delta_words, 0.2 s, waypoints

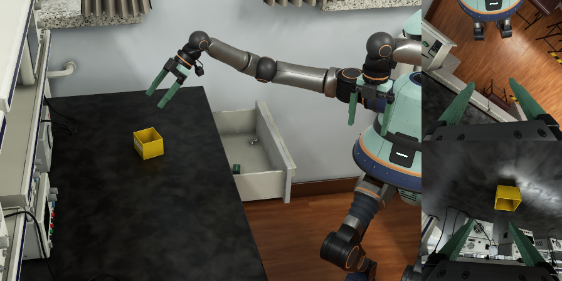R -178 945 1712, -62 72 -31, 47 2 -88, 80. L 413 839 1369, 0 100 0, 81 0 -58, 80. Camera 1306, 0 54 84, 100 0 0

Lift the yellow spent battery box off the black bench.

R right 4 down 4 near 3 tipnear 1 tipright 2 L right 0
